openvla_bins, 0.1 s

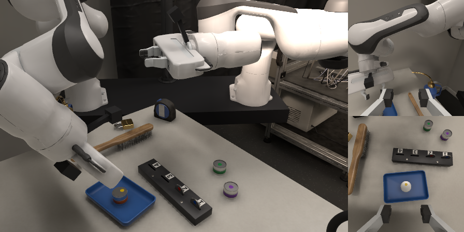R -152 103 632, 38 54 75, 69 37 -62, 47. L -61 -134 697, -96 14 -24, -28 -50 82, 41. Camera 542, 0 -86 -51

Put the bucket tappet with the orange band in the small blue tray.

done
